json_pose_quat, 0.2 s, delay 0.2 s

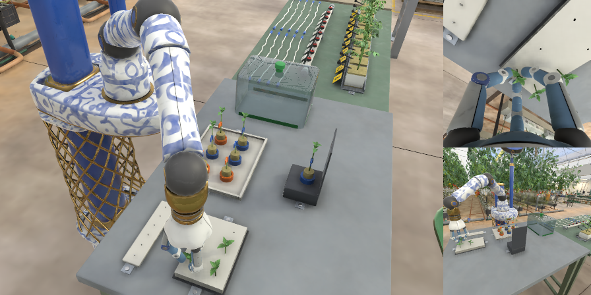R 497 -387 52, -1 0 -100, 94 35 -1, 17, tips 0 -16 147, 14 8 147, -15 8 147. Base. Camera 726 -745 719, -32 69 -65, 90 43 3
{"arm": {"position": [0.497, -0.387, 0.052], "rotation": [0.004, -0.572, -0.820, 0.003], "gripper": 0.017, "thumb": [0.000, -0.016, 0.147], "index": [0.014, 0.008, 0.147], "middle": [-0.015, 0.008, 0.147]}, "base": [0.000, 0.000, 0.000]}

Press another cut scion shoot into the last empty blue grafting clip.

{"arm": {"position": [0.497, -0.387, 0.046], "gripper": 0.008, "thumb": [0.000, -0.011, 0.145], "index": [0.009, 0.005, 0.145], "middle": [-0.009, 0.004, 0.145]}}
